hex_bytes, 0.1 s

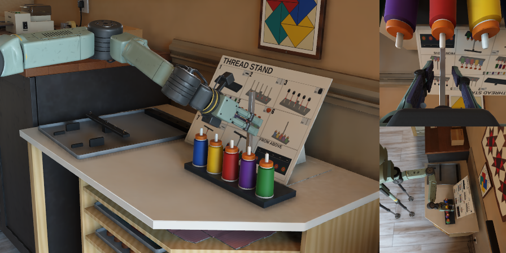R 154 381 1254, 68 50 54, -62 1 78, 42. Base. Camera 538, 1 30 95, 100 -2 0

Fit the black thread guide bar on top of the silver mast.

7FE7FF7DD800800800A76800800800
